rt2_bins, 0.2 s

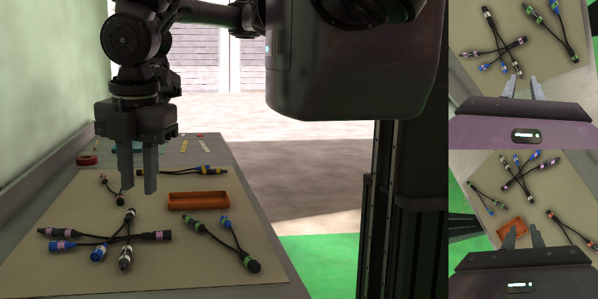R 334 -246 981, 0 42 -91, 87 -45 -21, 29. L 347 36 952, 0 -11 -99, -87 49 -6, 29. Base. Camera 292 654 1136, -11 -97 -22, -99 12 0

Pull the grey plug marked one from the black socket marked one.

0 134 158 113 138 114 151 187 133 133 116 126 132 154 188 128 128 128
